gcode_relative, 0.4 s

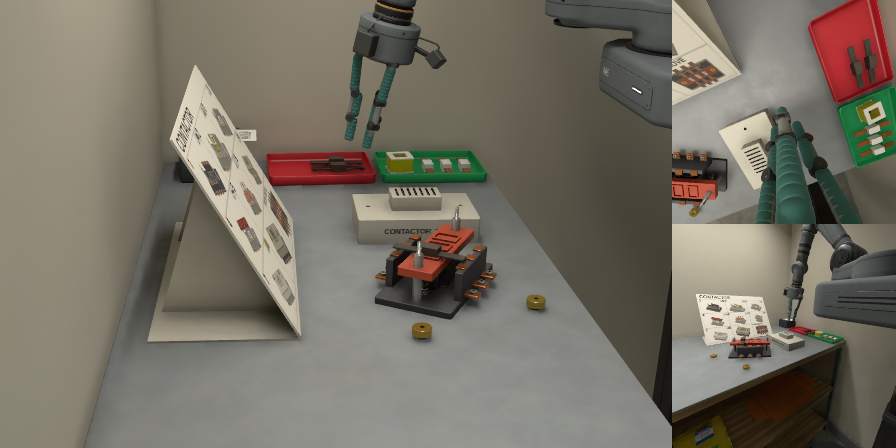R 533 -120 983, 21 -4 -98, 32 -94 11, 27. Base. Camera 722 1446 1427, -9 -93 -36, -100 9 1

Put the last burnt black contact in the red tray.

G91 G1 X-10.7 Y79.1 Z6.3 A0.2 B0.2 C-4.8 S26.6
